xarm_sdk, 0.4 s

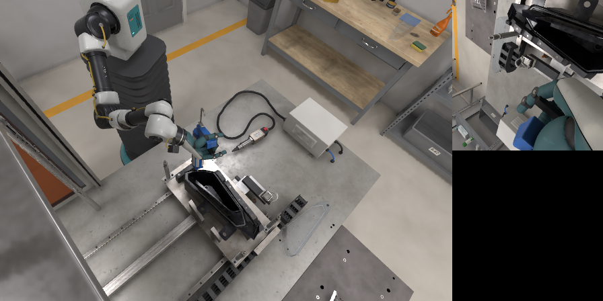R 631 -393 450, 76 65 1, 28 -31 -91, 29, tips 12 12 125, 28 75 128, 7 37 102, -10 40 109, -28 61 110. Base. Camera 732 -839 1182, -9 50 -86, 93 35 11
arm.set_servo_cartesian([630.8, -393.2, 449.6, -89.2, -24.9, -49.9])
arm.set_gripper_position(261)
arm.move_thumb(12.0, 11.8, 125.3)
arm.move_index(28.1, 75.3, 127.8)
arm.move_middle(6.6, 37.1, 102.3)
arm.move_ring(-10.4, 39.9, 109.2)
arm.move_little(-28.4, 61.0, 110.3)
base.move(0.0, 0.0, 0.0)

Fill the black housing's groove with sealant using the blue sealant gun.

arm.set_servo_cartesian([630.5, -393.4, 450.5, -90.0, -24.2, -49.6])
arm.set_gripper_position(333)
arm.move_thumb(11.3, 23.7, 125.2)
arm.move_index(32.8, 100.8, 125.0)
arm.move_middle(3.0, 53.7, 116.6)
arm.move_ring(-9.9, 38.6, 108.6)
arm.move_little(-25.4, 56.1, 109.3)
